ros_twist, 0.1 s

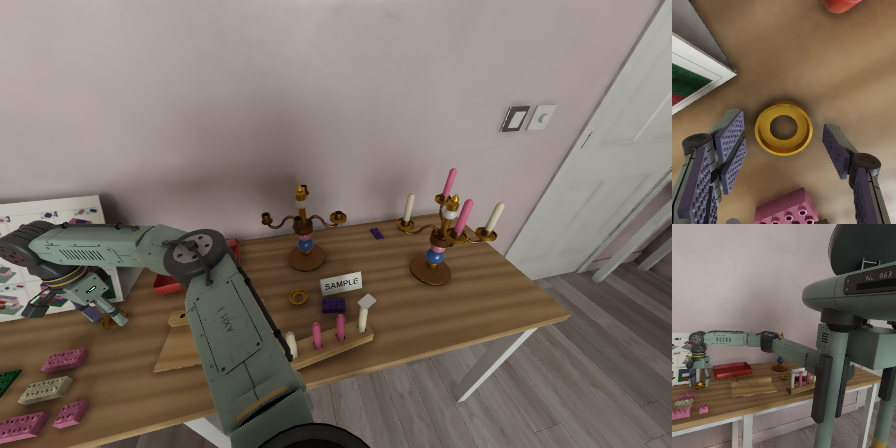R 688 479 28, 0 0 -100, -50 -87 0, 69. Base. Camera 241 -19 561, 78 -18 -59, -22 -98 0

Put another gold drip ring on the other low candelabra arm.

twist: {linear: {x: 0.000, y: 0.000, z: -0.027}, angular: {x: 0.00, y: 0.00, z: 0.00}}
gripper: {position: 0.064}
cmd_vel: {linear: {x: 0.000, y: 0.000}, angular: {z: 0.00}}
